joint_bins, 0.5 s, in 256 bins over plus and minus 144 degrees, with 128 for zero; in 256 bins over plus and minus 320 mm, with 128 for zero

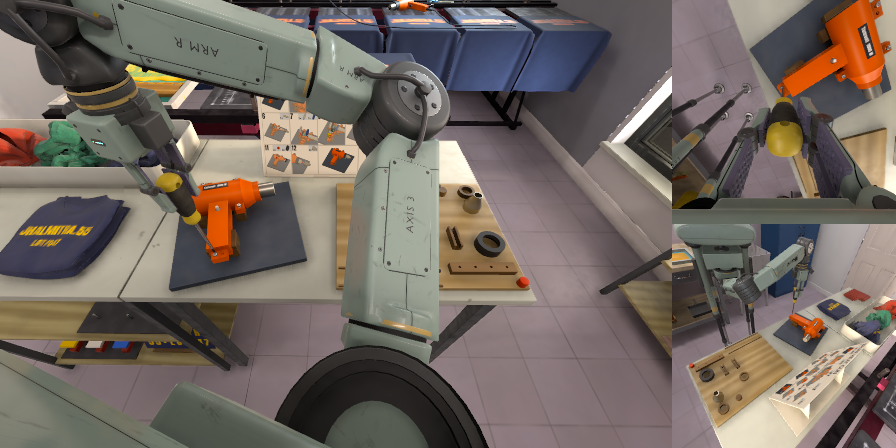R joints -5 110 -65 104 -64 108 25, 429 374 246, 2 0 -100, 100 4 2, 31. Torso joints 611. Base. Head 20 50. Camera 228 26 536, 60 22 -77, 34 -94 0

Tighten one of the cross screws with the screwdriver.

129 128 128 129 129 127 73 46 127 128 128 128 128 128
